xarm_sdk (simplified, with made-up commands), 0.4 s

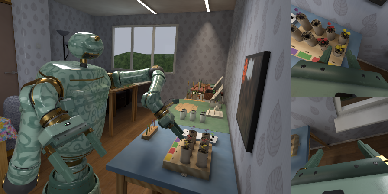R 455 -409 242, 71 1 -70, 0 -100 -1, 110. L 604 61 170, 70 14 -70, 19 -98 0, 48. Base. Camera 730 -740 502, -36 91 -20, 93 37 5
right.set_servo_cartesian([454.9, -408.6, 241.9, -179.3, -45.4, -0.4])
right.set_gripper_position(850)
left.set_servo_cartesian([604.4, 60.8, 170.2, -179.6, -45.2, 10.9])
left.set_gripper_position(367)
base.move(0.0, 0.0, 0.0)

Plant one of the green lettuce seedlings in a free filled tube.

right.set_servo_cartesian([454.9, -408.2, 242.1, -179.3, -45.4, -0.4])
left.set_servo_cartesian([618.9, 140.5, 197.7, -179.7, -45.3, 13.7])
base.move(0.1, -0.2, 0.0)
